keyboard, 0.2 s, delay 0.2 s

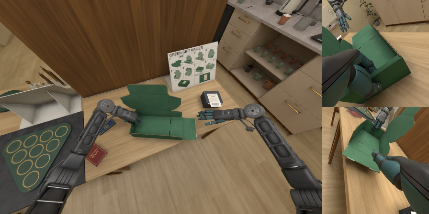R 327 641 256, -8 100 1, -96 -8 28, 27, tips 61 101 75, 26 139 102, 5 147 109, -17 141 101. L -179 677 267, 5 100 2, -99 5 11, 3, tips 16 -39 123, 24 -56 124, 5 -57 122, -11 -44 55. Base. Head 0 60. Camera 1505, 0 87 50, 100 0 0

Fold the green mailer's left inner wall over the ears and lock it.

R> a16 f22 w19 l2 z3 L> x3
